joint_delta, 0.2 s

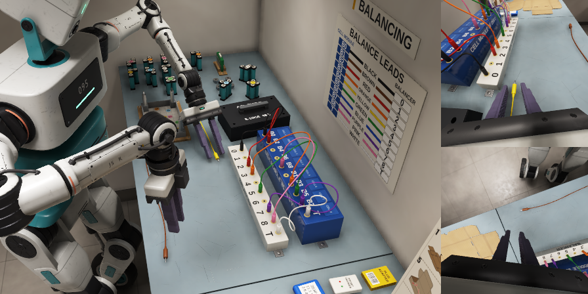R joints 112 48 -101 106 101 -89 57, 459 -220 193, 9 0 -100, 0 100 0, 24. L joints 80 84 -114 122 79 -18 169, 428 246 17, 48 -52 -70, -73 -68 1, 36. Torso joints 355. Base. Camera 730 -879 982, -19 75 -63, 97 25 0

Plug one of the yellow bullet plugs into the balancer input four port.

L500502500500505500494464
